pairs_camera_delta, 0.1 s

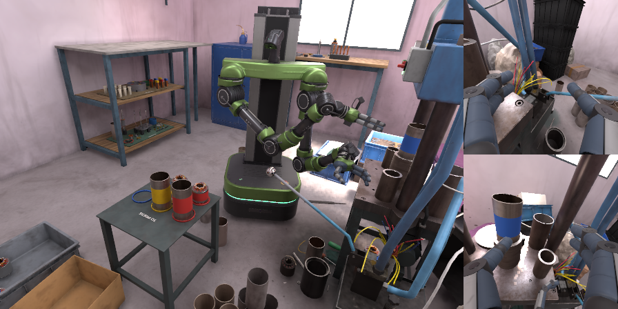R 605 -112 1087, 79 47 -41, -48 6 -87, 93, tips 0 -56 146, 12 55 147, -12 55 147. L 508 110 1095, 6 57 -82, -100 0 -7, 86, tips 0 52 145, 12 -51 146, -12 -51 147. Base. Camera 1119, 4 -89 -45

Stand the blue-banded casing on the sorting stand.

R: position x=+74 y=-10 z=+28 rotation rx=+12.5 ry=-1.0 rz=-9.7 grip=+1 thumb thumb_x=+0 thumb_y=+0 thumb_z=+0 index index_x=+0 index_y=+0 index_z=+0 middle middle_x=+0 middle_y=+0 middle_z=+0 | L: position x=+0 y=+0 z=+0 rotation rx=+0.1 ry=+0.0 rz=+0.0 grip=+1 thumb thumb_x=+0 thumb_y=+0 thumb_z=+0 index index_x=+0 index_y=+0 index_z=+0 middle middle_x=+0 middle_y=+0 middle_z=+0 | base forward=+0 left=+0 turn_left=+0.0
